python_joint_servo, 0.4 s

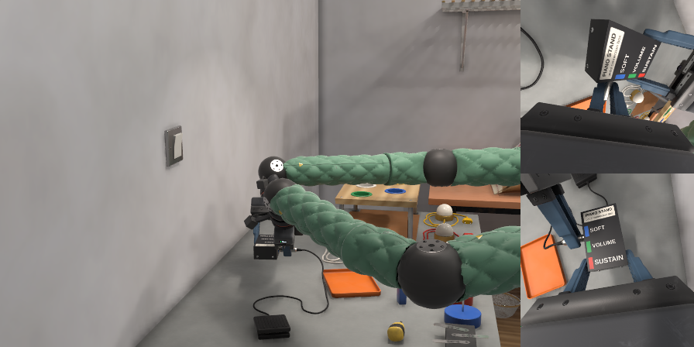R joints 84 12 -79 48 -65 80 -72, 1018 56 102, -15 60 -79, 97 24 0, 62. L joints 82 36 -79 81 102 -65 54, 953 98 100, 13 -56 -82, 19 -80 57, 12. Torso joints 607. Camera 427 1609 649, 36 -91 -21, -93 -36 -2
right.servo_j([1.465, 0.217, -1.373, 0.837, -1.142, 1.394, -1.254])
right.gripper.move(0.062)
left.servo_j([1.428, 0.627, -1.384, 1.408, 1.776, -1.137, 0.938])
left.gripper.move(0.012)
torso.move(0.607)

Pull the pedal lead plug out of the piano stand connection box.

right.servo_j([1.462, 0.231, -1.374, 0.865, -1.149, 1.359, -1.210])
right.gripper.move(0.052)
left.servo_j([1.424, 0.640, -1.384, 1.443, 1.767, -1.131, 0.961])
left.gripper.move(0.000)
